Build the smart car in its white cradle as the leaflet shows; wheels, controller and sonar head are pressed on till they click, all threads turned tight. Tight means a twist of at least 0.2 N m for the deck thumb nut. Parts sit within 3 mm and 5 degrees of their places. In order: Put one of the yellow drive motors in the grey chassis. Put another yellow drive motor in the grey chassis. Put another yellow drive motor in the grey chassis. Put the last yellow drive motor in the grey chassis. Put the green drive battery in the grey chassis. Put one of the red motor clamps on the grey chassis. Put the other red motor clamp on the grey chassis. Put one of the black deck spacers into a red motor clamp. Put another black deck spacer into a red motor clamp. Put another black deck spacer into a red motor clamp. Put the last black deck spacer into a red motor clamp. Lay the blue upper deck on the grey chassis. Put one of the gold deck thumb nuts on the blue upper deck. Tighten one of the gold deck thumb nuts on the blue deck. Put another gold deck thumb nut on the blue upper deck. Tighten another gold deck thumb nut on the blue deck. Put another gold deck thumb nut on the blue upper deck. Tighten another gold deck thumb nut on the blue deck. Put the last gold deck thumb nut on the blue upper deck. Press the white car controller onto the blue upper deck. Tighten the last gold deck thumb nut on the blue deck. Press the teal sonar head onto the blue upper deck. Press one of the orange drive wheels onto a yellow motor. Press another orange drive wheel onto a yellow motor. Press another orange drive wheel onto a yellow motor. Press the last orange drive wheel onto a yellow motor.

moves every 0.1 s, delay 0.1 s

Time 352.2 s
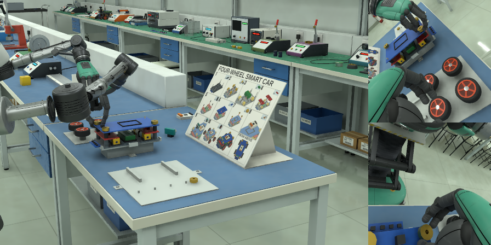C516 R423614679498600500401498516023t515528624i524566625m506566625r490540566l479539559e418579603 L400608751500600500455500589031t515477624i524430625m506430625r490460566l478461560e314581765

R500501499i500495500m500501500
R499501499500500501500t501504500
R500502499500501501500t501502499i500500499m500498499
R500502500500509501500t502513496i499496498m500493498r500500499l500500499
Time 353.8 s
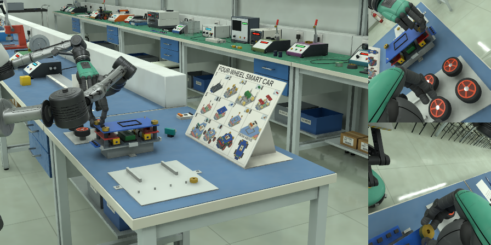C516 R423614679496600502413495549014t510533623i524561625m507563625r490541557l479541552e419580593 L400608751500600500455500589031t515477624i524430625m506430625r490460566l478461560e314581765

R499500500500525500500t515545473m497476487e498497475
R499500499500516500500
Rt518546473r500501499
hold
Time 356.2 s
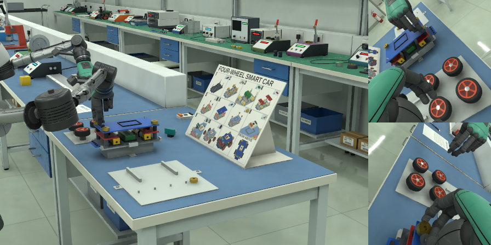C516 R424614678499600504473495596005t514536623i524567626m505545617r490543556l478542551e414576573 L401608751499600500455500589031t515477624i524430625m506430625r490460566l478461560e314581765

R493500501t501499500i501501500m500502501
Rt500499500i500502500m500503501
Rt501499500i500502500m500505501
Rt501493500i499505499m501512503r500499501l500499501
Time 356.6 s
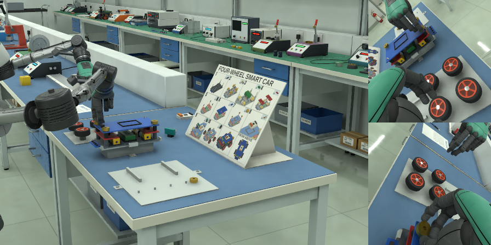C516 R424614679499600504473496596008t514534623i525569626m505545617r490543556l478542551e414576573 L401608751499600500455500589031t515477624i524430625m506430625r490460566l478461560e314581765

Rt501488500i499507499m502523506r500497503l500499504
Rt502486501i499503499m502529508r500498506l500499503
Rt501487502i499499500m502533510r500499504l501499506
Rt501491502i499496500m502533509r500500503l501499504
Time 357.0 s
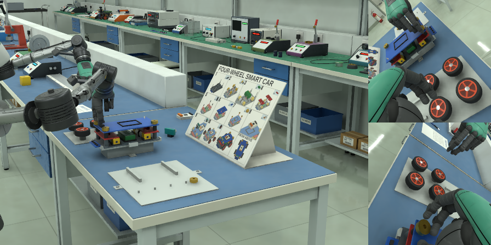C516 R424614678499600504474496597023t515526623i524574625m505553617r490540560l478540555e414576573 L401608751499600500455500589031t515477624i524430625m506430625r490460566l478461560e314581765

Ri500496500m503534509r500500502l501499504
R499501500t500506500i500496500m500502501r500500504
R503500498i500495500m499496499
R504500498500501500500t500508500i500495500m499494499
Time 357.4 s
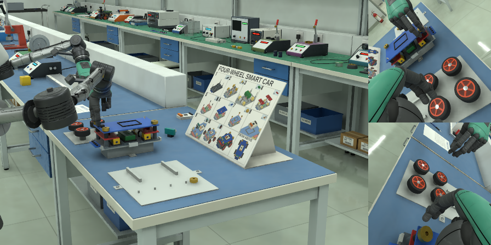C516 R422614679499600504473496596040t515521625i524569625m507582626r490540565l479539559e414576573 L400608751500600500454500589031t515477624i524430625m506430625r490460566l478461560e314581765

Rt500505500i500495500m499494500
R501499500500500500500t500503500i500495500
R501497500t500504500i500501500m500495500
R501495499t500504500i500501500m500494500
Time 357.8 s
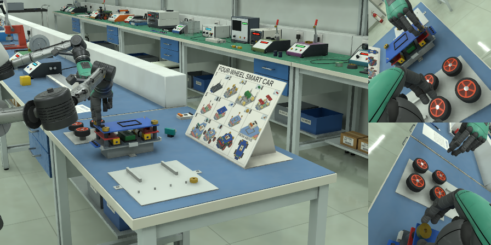C516 R423614679499600504473496596027t515528624i524565626m506575626r490540566l479539560e414576573 L400608751500600500455500589031t515477624i524430625m506430625r490460566l478461560e314581765

R500492499t500504500m500494500
R499490500t500504500m500494500
R499490500t500504500m500494500
R500491500t500504500m500494500
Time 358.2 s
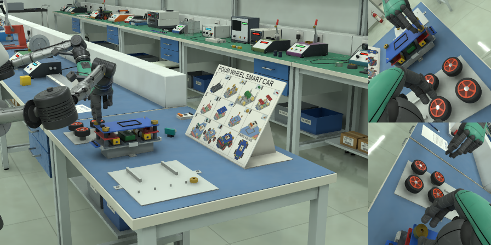C516 R423611679499600504473496596019t515532625i524566626m506567626r490540566l479539560e414575573 L400608751500600500455500589031t515477624i524430625m506430625r490460566l478461560e314581765

R500493500t499504500m500494500
R500495500t499504500m500494500
Rt500504500m500494500
Rt500505500m500494500
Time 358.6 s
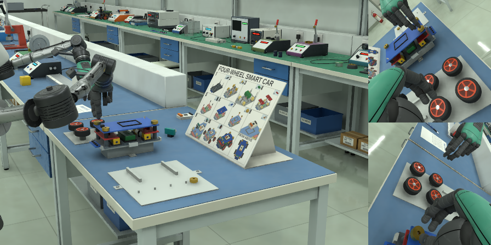C516 R423608678499600504473496596011t515537625i524566626m506560626r490540566l479539560e414575573 L400608751500600500455500589031t515477624i524430625m506430625r490460566l478461560e314581765

Rt500505500m500494500
Rm500494500
Rt500501499i500498499m500500499
R500496498t500494500i500501500m500507500
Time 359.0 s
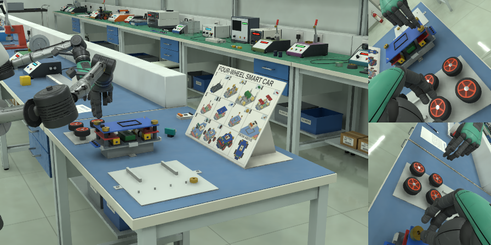C516 R423608679499600504473496596002t515542625i524566626m506553626r490540566l479539560e414575573 L400608751500600500455500589031t515477624i524430625m506430625r490460566l478461560e314581765

R502492493t500482501i500508500m500518500
R508489480500502500500t500476500i500512500m500522500e494496484
R514491466500503500500t500480500i500510500
R520496451499505500500t500489499m500509499
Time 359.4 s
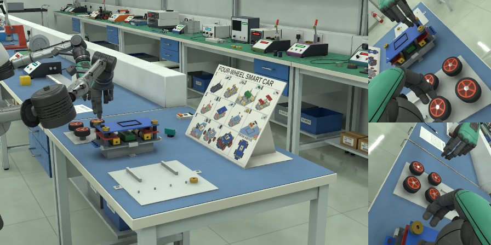C516 R425605674499600504475496597036t515523625i524575625m506573626r490540566l479539560e413574571 L400608751500600500455500589031t515477624i524430625m506430625r490460566l478461560e314581765

R523501442499505500500m500503500
R525504437499506500500
R525504437499506500500e477509460
R525504437498506500500
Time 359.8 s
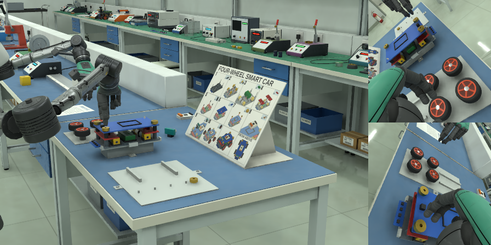C516 R434606650499600503482497598047t515516624i524578626m506578625r490540566l479539560e406578555 L400608751500600500455500589031t515477624i524430625m506430625r490460566l478461560e314581765

R525503437499506500500
R526503437499506500500
R526504437498506500500
R526504437498506500500
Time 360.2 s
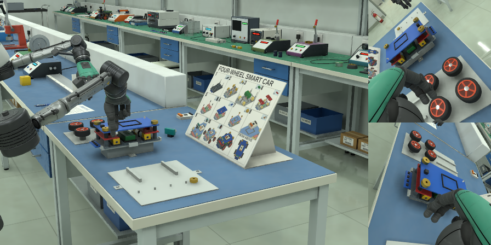C516 R444607625499600502491497600047t515516624i524578626m506578626r490540566l479539560e396583542 L400608751500600500455500589031t515477624i524430625m506430625r490460566l478461560e314581765

R525503437498506500500
R525503437498506500500
R526504437498506500500
R526504438499506500500
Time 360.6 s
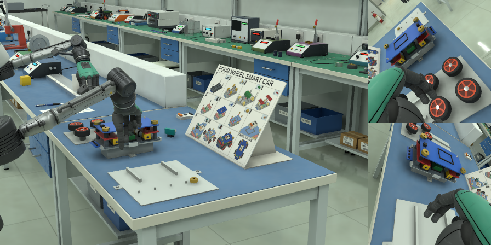C516 R454609599499600501499499600047t515516624i524578626m506578626r490540566l479539560e389586536 L400608751500600500455500589031t515477624i524430625m506430625r490460566l478461560e314581765

R525505440499506500500
R521507448499505500500
R517510458498504500500
R511511475498503499500
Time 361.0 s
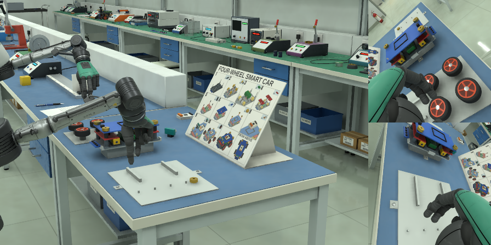C516 R463611576499600500507500600047t515516624i524578626m506578626r490540566l479539560e387587535 L400608751500600500455500589031t515477624i524430625m506430625r490460566l478461560e314581765

R505510488
R501506497
R500502499500500500500
hold
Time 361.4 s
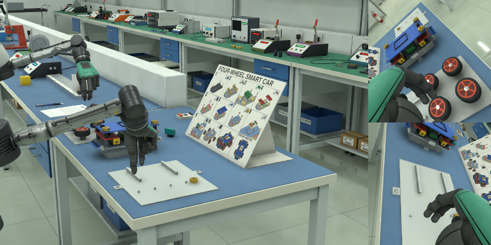C516 R465615571500600499509501600047t515516624i524578626m506578626r490540566l479539560e387587534 L400608751500600500455500589031t515477624i524430625m506430625r490460566l478461560e314581765

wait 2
B501500500
B505501500
B511503500
B518505500
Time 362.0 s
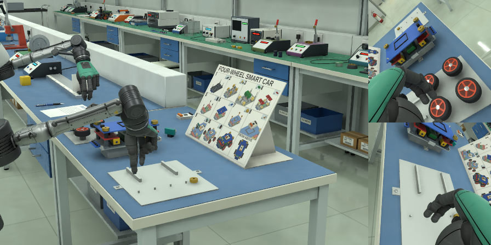C516 R465615571500600499509501600047t515516624i524578626m506578626r490540566l479539560e387587535 L401608751500600500455500589031t515477624i524430625m506430625r490460566l478461560e315581765

B524506499
B529507499
B533508499
B536509500
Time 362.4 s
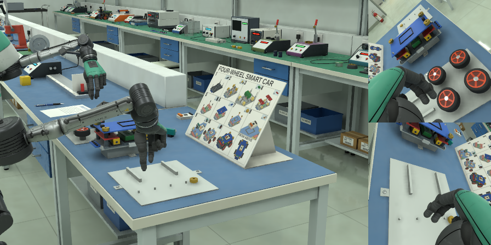C516 R472615577500600499509501600047t515516624i524578626m506578626r490540566l479539560e394587541 L408608757500600500455500589031t515477624i524430625m506430625r490460566l478461560e322581771

B538510500
B539511499
B540511499
B539510499
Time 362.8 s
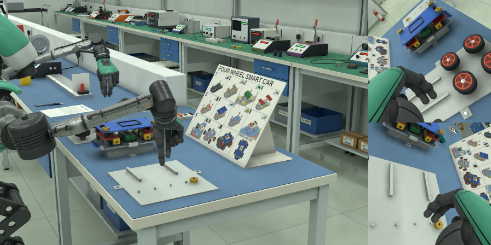C516 R484615587500600499509501600047t515516624i524578626m506578626r490540566l479539560e406587551 L420608767500600500455500589031t515477624i524430625m506430625r490460566l478461560e334581781

B538509500
R500500500 B535509499
B531508499
B526507499
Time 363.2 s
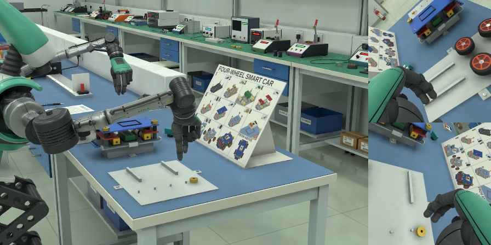C516 R496615597500600499509501600047t515516624i524578626m506578626r490540566l479539560e418587561 L432608777499600500455500589031t515477624i524430625m506430625r490460566l478461560e346581792

B521505500
B516504500
B510502500
hold
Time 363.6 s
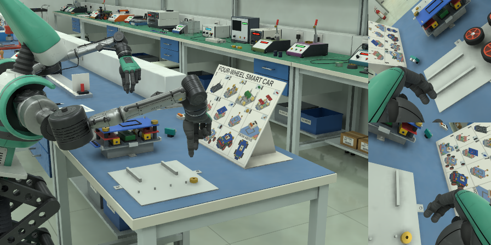C516 R502615603499600499509501600047t515516624i524578626m506578626r490540566l479539560e425587567 L439608783499600500455500589031t515477624i524430625m506430625r490460566l478461560e353581798

hold
hold
hold
hold
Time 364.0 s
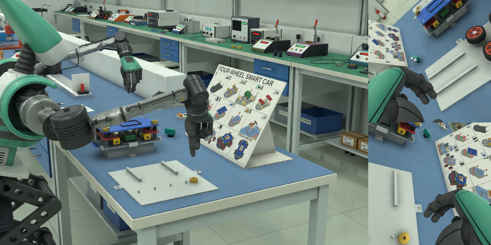C516 R503615603500600499509501600047t515516624i524578626m506578626r490540566l479539560e426587567 L440608784500600500455500589031t515477624i524430625m506430625r490460566l478461560e354581798

R500509501500505500500 L507502502500495500500t500502500i500498500m500498500
R500518502500511500500 L515504502500489500500t500507500i500493500m500492500
R499531502500516500500 L527509504500480500500t500513500i500487500m500487500
R500537503500517500500 L538512506500472500500t500516500i500484500m500484500
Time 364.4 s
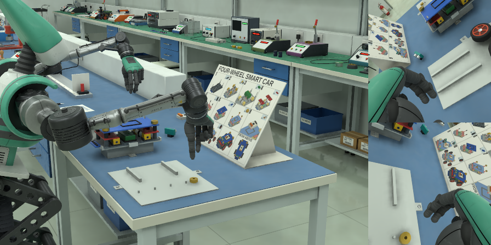C516 R503618604500600499516501599047t515516624i524578626m506578626r490540566l479539560e423588566 L443609784499600500449500586036t515479624i524427625m506427625r490460566l478461560e355581798

R500533502500513500500 L546515508500466499500t500517500i500483500m500483500
R500521501500507500500 L549516508501464499500t500517500i500484500m500484500e517497494
R500509501 L550517509501463499500t500511500e521495492
R500502500501501500500 L550516509501463499500e526493489
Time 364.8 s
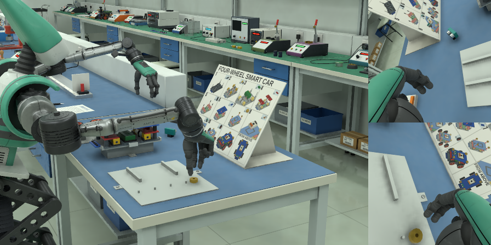C516 R503631605499600499533502594047t515516624i524578626m506578626r490540566l479539560e418589563 L460615787499600500418499557079t515500624i524406626m506406625r490460566l478461560e361582796

L551517509500462499500
L551516509501462499500
L550517509501462499500
R500500500 L549517509501464499500
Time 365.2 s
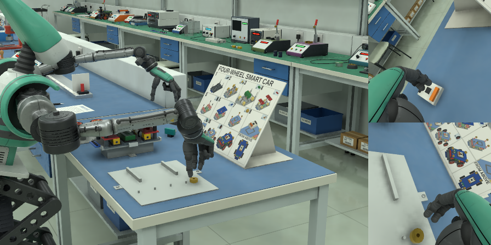C516 R504631605499600500534501594047t515516624i524578626m506578626r490540566l479539560e418589563 L480621791499600500400499509089t515505624i524401625m506401625r490460566l478461560e373580790

L542519508501469499500
L534520506501475500500
L521517504501484500500
L510513502501491499500
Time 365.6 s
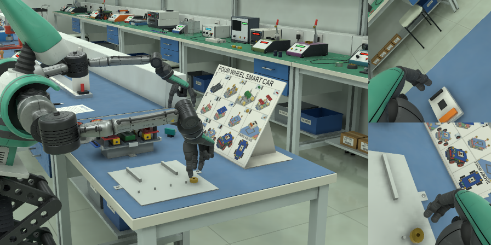C516 R504631605499600500534501594047t515516624i524578626m506578626r490540566l479539560e418589563 L496628794499600500406499467089t515505624i524401625m506401625r490460566l478461560e390581777

hold
L500502501
hold
hold
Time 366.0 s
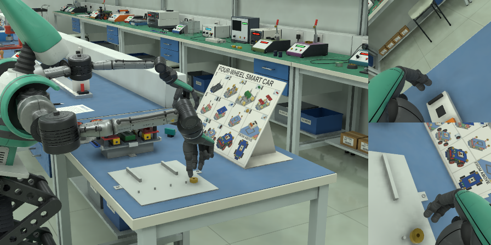C516 R504631605499600500534501594047t515516624i524578626m506578626r490540566l479539560e418589563 L499632795500600501408500460089t515505624i524401625m506401625r490460566l478461560e393583774

hold
R499506500t500506500i500494500m500494500
R499511500t500512500i500488500m500488500
R499515499t500512500i500487500m500487500
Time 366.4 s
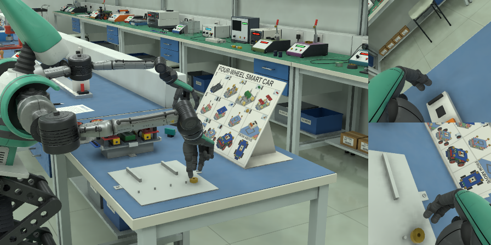C516 R503633605499600500534501594041t515519624i524574626m506575626r490540566l479539560e418589563 L499632795500600501408500460089t515505624i524401625m506401625r490460566l478461560e393583774

R500513499t500510500i499494500m500494500
R500511500t500503500i499495500m500495500
R500507500t500503500
Rt500502499i500497499m500498499
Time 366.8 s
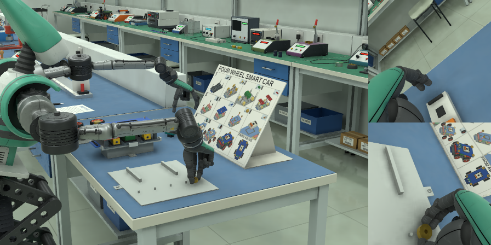C516 R503638605499600500534501594020t515529624i523564626m506564626r490540566l479539560e417589563 L499632795500600501408500460089t515505624i524401625m506401625r490460566l478461560e393583774

Rt501509497i500495498m500496498r500501498l500501498
Rt502516495i499493497m500494497r500500497l501500497
Rm500494497r500500497l501500497
Rt502515496i499491498m499493498r500500497l501500497
